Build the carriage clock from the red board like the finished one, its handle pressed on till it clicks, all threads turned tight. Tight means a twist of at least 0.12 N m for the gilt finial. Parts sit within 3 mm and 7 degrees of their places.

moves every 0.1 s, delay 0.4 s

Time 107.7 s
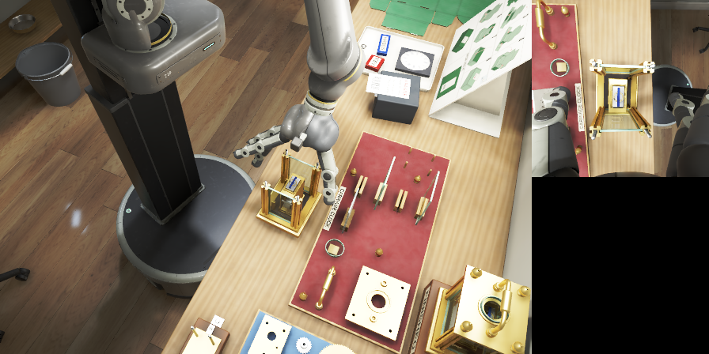C556 R511683376476592471413493549149t500413676i530625657m500585678r470624657e498552462

R504484498503469500500t500506500m500489500
R505487498504468500500t500506500m500489500
R506488497504468501500t500507499m500489500
R508489496504468501500t500508499m500488500
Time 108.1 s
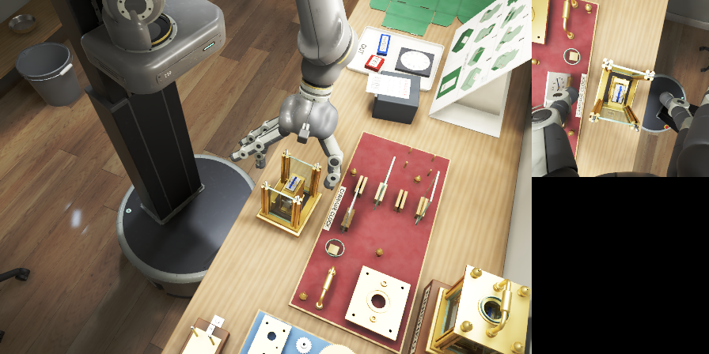C556 R512675376486594468402492518123t500424677i530625657m500570678r470624657e486541459

R509491496504468501500t500508499m500488500
R511494495503468502500t500509500m500488500
R512496494503468503500t500509500m500488500
R513498495503468503500t500509500m500488500
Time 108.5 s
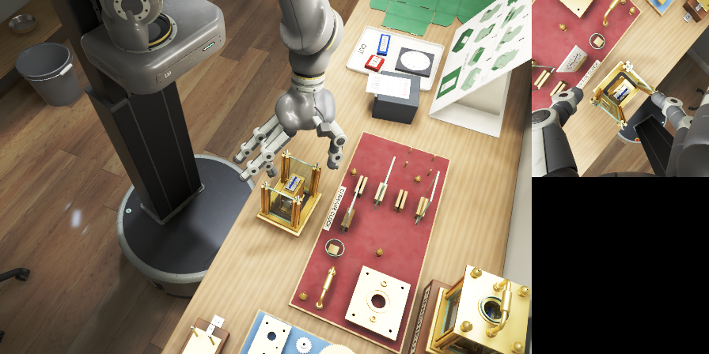C556 R514670375499595470404491474105t500430676i530625657m500559678r470624657e476533452

R513499494503468503500t500510500m500488500
R513501494502467503500t500510500m500488500
R513503495502467503500t500510500m500488500
R513503495501468503500t500512500m500487500
